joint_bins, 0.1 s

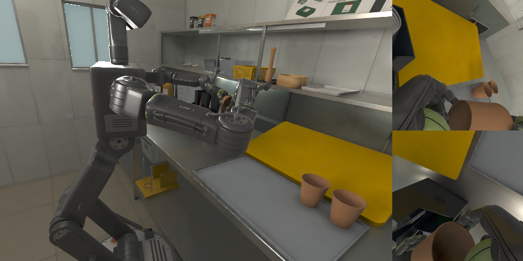R joints 77 44 -68 104 99 -56 142, 506 -15 287, 9 99 -7, 24 -9 -97, 79, tips 15 -1 125, 24 93 126, 7 94 125, -10 41 62, -21 40 57. L joints 84 53 -86 94 137 -35 48, 527 75 285, -28 -95 -16, -89 19 41, 36, tips 15 -12 125, 15 -82 126, 6 -43 73, -10 -40 65, -21 -39 59. Torso joints 465. Base. Camera 23 -849 512, 33 87 -36, 94 -33 6

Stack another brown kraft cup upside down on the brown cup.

128 128 128 128 128 128 128 173 128 128 128 128 128 128 127 128 128 128 128 128 128 128 128 128 128 128 128 128 128 128 84 128 128 128 128 128 128 128 128 128 128 128 127 128 128 128 128 128 128 128
